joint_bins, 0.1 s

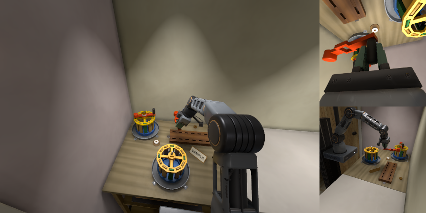R joints -6 30 88 25 59 -90, 569 120 243, 5 37 -93, -99 12 -1, 21. Torso joints 545. Base. Camera 27 177 769, 80 10 -59, 12 -99 0

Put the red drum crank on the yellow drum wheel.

129 124 131 127 135 114 0 128 128 128 128
